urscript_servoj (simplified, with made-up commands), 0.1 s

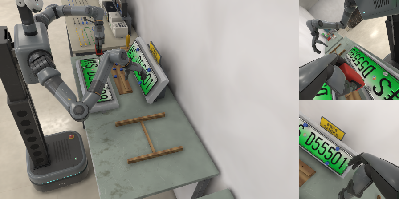R joints 25 56 -11 126 50 -90 44, 559 -250 267, 1 9 -100, 100 1 1, 80, tips 17 -2 124, 28 95 125, 6 95 125, -17 95 121. L joints 37 75 -22 125 116 -79 -43, 441 165 247, 0 0 -100, 13 99 0, 35, tips 17 -21 123, 26 -72 125, 6 -72 125, -14 -43 57. Torso joints 721. Base. Camera 128 -1348 1209, 33 65 -69, 92 -37 9
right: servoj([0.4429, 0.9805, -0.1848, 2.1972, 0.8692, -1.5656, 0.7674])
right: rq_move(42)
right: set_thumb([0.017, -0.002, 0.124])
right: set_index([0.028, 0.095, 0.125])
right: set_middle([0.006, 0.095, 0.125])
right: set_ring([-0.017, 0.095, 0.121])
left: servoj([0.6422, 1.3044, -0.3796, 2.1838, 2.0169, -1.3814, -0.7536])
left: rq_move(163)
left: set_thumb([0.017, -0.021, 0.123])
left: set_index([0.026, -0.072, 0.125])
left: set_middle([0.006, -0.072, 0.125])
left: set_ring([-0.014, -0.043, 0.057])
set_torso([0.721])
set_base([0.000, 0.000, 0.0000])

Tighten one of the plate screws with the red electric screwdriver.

right: servoj([0.4505, 0.9791, -0.1895, 2.1905, 0.8699, -1.5668, 0.7667])
right: rq_move(43)
right: set_ring([-0.016, 0.095, 0.121])
left: servoj([0.6333, 1.2975, -0.3916, 2.1771, 2.0111, -1.3785, -0.7629])
left: rq_move(201)
left: set_thumb([0.024, -0.073, 0.096])
left: set_index([0.024, -0.043, 0.115])
left: set_middle([0.006, -0.044, 0.112])
left: set_ring([-0.013, -0.043, 0.057])
